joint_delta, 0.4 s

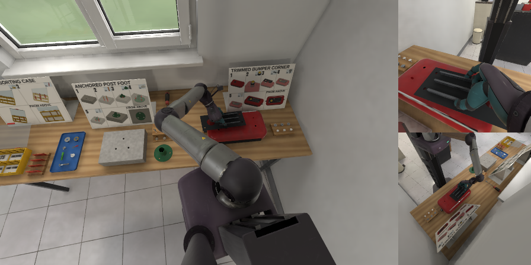R joints -28 104 -69 65 49 87 170, 476 -165 112, -7 -57 -82, -99 12 0, 43, tips 15 6 124, 14 84 125, 6 44 63, -10 43 56, -22 42 51. Torso joints 849. Base. Camera 5 136 955, 45 -13 -88, -28 -96 0

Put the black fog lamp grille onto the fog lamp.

R525499504516502493494485t503537494i504464492r500500500l500500500
